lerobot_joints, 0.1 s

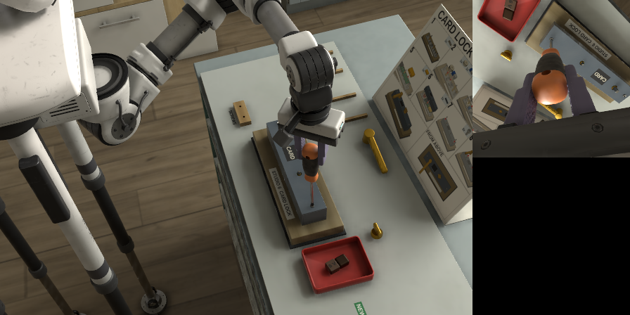R joints -30 112 74 111 65 96 -136, 606 -214 1121, 1 1 -100, -77 63 0, 31. Torso joints 669. Base. Camera 374 -912 2013, 8 64 -77, 97 -24 -10
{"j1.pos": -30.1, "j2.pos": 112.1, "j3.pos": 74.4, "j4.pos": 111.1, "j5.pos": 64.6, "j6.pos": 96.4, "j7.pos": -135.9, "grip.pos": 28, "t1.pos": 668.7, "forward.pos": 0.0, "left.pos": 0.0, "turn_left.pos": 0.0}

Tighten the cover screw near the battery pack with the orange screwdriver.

{"j1.pos": -29.7, "j2.pos": 110.8, "j3.pos": 73.7, "j4.pos": 110.9, "j5.pos": 65.2, "j6.pos": 97.5, "j7.pos": -130.2, "grip.pos": 21, "t1.pos": 667.6, "forward.pos": -0.1, "left.pos": -0.1, "turn_left.pos": 0.0}
